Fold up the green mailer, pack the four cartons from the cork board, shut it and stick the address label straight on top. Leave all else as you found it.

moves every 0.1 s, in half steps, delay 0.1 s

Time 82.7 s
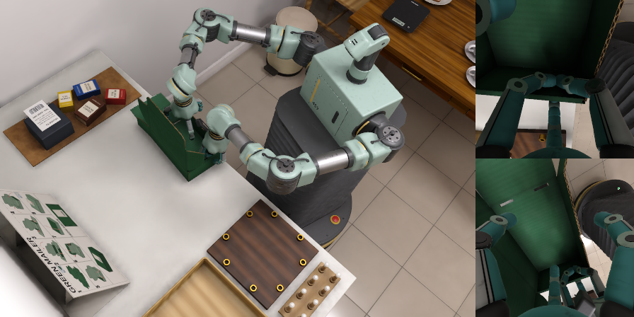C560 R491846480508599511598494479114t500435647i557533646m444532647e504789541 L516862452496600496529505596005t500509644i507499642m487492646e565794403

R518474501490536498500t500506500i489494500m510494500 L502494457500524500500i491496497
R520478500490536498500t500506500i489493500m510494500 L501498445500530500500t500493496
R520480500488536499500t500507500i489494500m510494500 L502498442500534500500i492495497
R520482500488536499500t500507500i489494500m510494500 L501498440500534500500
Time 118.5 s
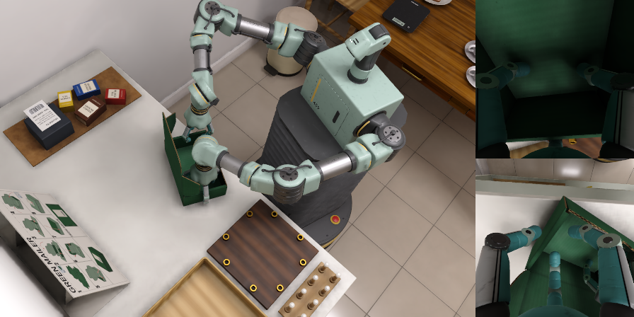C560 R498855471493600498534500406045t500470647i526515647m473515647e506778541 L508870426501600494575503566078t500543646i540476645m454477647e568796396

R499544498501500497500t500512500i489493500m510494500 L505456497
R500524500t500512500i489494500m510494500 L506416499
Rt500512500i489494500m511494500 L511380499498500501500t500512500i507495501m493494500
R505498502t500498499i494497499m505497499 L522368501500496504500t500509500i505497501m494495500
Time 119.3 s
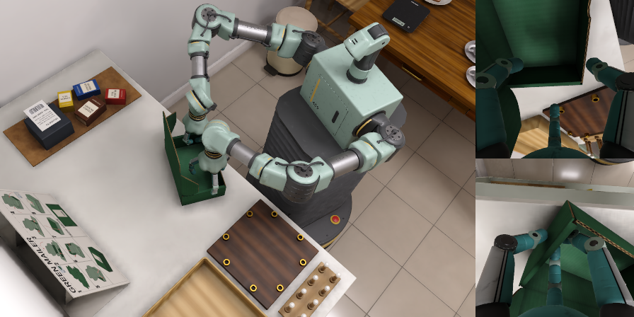C560 R498862471495600498535500406011t500483646i509506645m490506645e505784539 L515846425497600494571506570100t500557647i550471647m449470647e573780391

Rt500529481i471481472m528482474 L581436432507482510500m501501500
Rt500527482i475481475m525482477 L567440412
R501498502t500526484i477481478m524483478 L555446395
R501496502i476483478m524484479 L548448390500498500500t500496500i496502500m503502500
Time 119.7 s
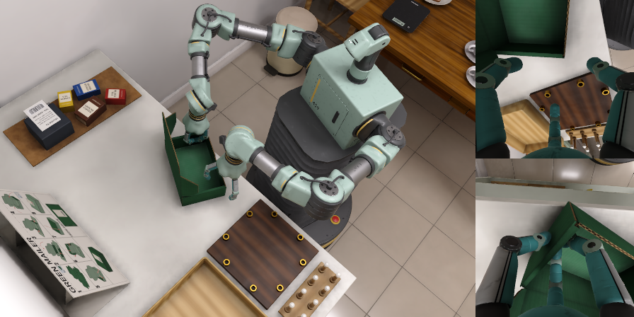C560 R498862471495600499535500406004t500487645i504506643m494506643e505784540 L527836415492600497564508576100t500558647i550471647m450471647e586774376

R501494502t500525485m523484479 L544454398500494500500t500488500i490506500m510506500
R498492501500498500500t500524485i477483479m523484480 L542460419500490500500i490506500m510506500
R485492496500490500500m522484480 L536468455500480500500i490506500m510506500
R467494491500480500500t500523486i478483480m522485481 L530476488500472500500t500493500i490506500m510506500e517498490
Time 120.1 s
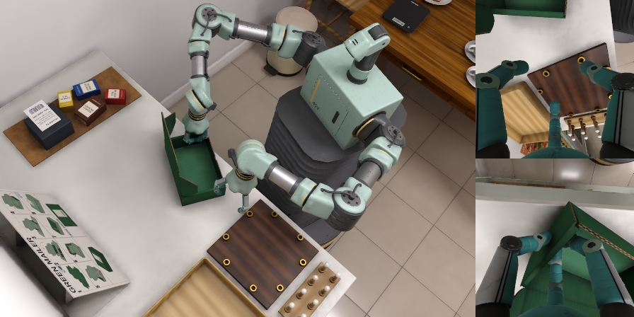C560 R497862471495600499535500406004t500487645i504506643m494506643e505784540 L533829399492600497562508578079t500547647i541476647m458476647e599770367

R454496486500472500500i479484481m521485482 L522486525500462500500t500489500i490506500m511506500
R447498485500468500500 L518492549500456500500t500488500i490506500m510506500
R445496486500468500500t500522487 L519496564499452498500t500494500i496503500m505503500
R445496486498468501500 L518496569499450498500t500497500i499501500m501501500
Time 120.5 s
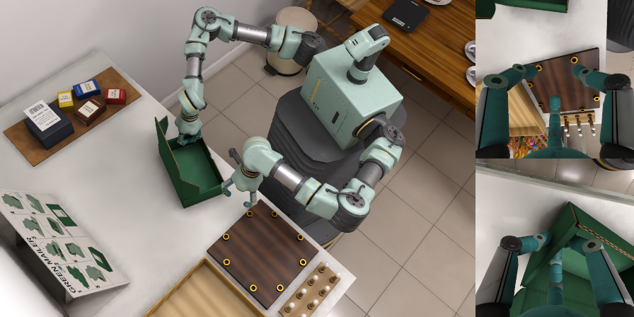C560 R490861469496600498548500412004t500487645i504507643m494506643e504786538 L536827402492600495545507589053t500535647i530483647m470483647e601769366

R445496486498468501500 L519498570500450500500t500492498i491505497m510505497
R446496483498468501500 L518498567500452500500t500497500i498501500m502501500
R444496484500468500500 L514498549500464500500t500493498i492505498m509505497
R446498483501466502500m520485483 L509498529t500502500i502498501m497498501
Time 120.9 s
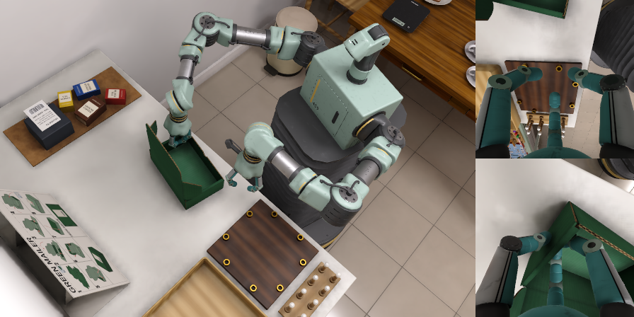C560 R481861467496600497562500422004t500487645i504506643m494506643e504789536 L539827413494600493520508598043t500530646i525486646m475486646e596769370

R444498484501466502500i479484482
R447498485499468503500 Lt500503501
R449498486498470501500e499516459 Li502499501
R455498488498472501500i480484482m520486483
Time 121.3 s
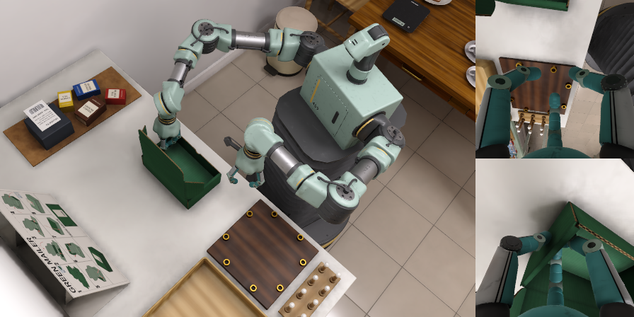C560 R472861464497600497575500434004t500487645i504506643m494506643e503792531 L539827415495600493514508599046t500531646i526484646m473485647e594769371

R467500491500480500500
R480502494500488500500t500516491i484488487m516489488
Rt500506497i494496496m506496496
Rt500499500i501500500m499500500
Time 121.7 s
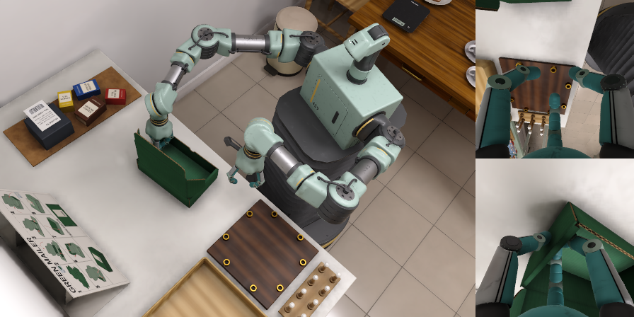C560 R467862463497600496582500442004t500486645i505507643m494506643e503793526 L539827415495600493514508599047t500531646i527484647m473484647e594769371

Rt500498500i502501500m498501500
Rt500497500i502501500m498501500
Rt500497500i503502500m497502500
Rt500487500i516507502m486507502
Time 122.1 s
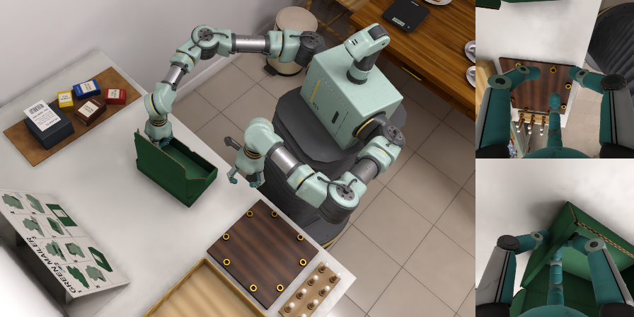C560 R467862463497600496582500443011t500483646i507508644m491508643e503794526 L540827415495600493514508599047t500531646i527484647m473484647e594769371

Rt500479501i524511503m478511503
Rt500484501i521509502m480509502
hold
Rt500498500i506502500m494502500
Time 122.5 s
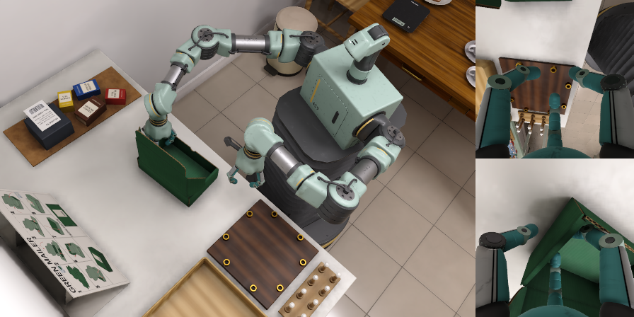C560 R466862462497600496582500443053t500464647i529518646m471518646e503794526 L540827415495600493514508599047t500531646i527484647m473484647e594769371

Rt500499500
hold
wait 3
R503492501
R503468501
